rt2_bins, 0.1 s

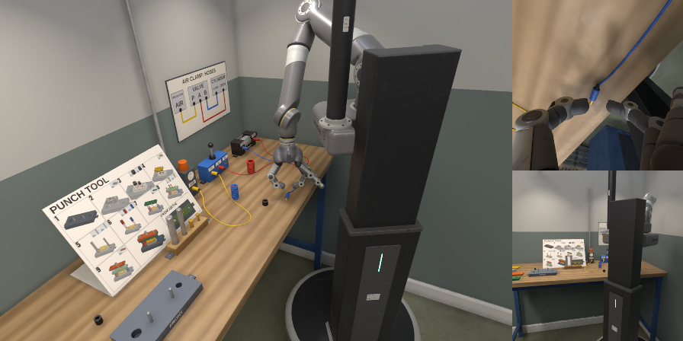R 140 263 43, -19 1 -98, -5 -100 0, 27, tips 0 -26 158, 30 124 157, 0 24 160, -30 125 157. Base. Camera -840 387 693, 87 0 -50, -3 -100 -6

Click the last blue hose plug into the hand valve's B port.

0 128 129 121 128 128 128 211 128 128 128 128 128 128 128 128 128 128 128 128 128 128 128
